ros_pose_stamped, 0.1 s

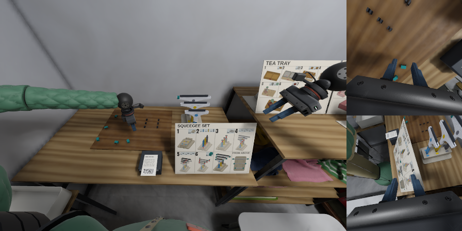R 531 -349 376, -5 62 -79, 100 9 0, 36. L 621 323 125, 1 0 -100, -85 -53 -1, 38. Base. Camera 143 8 697, 73 8 -68, 11 -99 0
right_pose: {position: {x: 0.5313, y: -0.3491, z: 0.3762}, orientation: {x: -0.639, y: -0.696, z: -0.221, w: 0.241}}
right_gripper: {position: 0.0357}
left_pose: {position: {x: 0.6207, y: 0.3226, z: 0.1246}, orientation: {x: -0.873, y: 0.487, z: -0.004, w: 0.002}}
left_gripper: {position: 0.0383}
base: {forward: 0.0000, left: 0.0000, turn_left: 0.000}

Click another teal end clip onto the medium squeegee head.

right_pose: {position: {x: 0.5313, y: -0.3489, z: 0.3761}, orientation: {x: -0.639, y: -0.697, z: -0.220, w: 0.240}}
left_pose: {position: {x: 0.5917, y: 0.3554, z: 0.0846}, orientation: {x: -0.888, y: 0.460, z: -0.004, w: 0.002}}
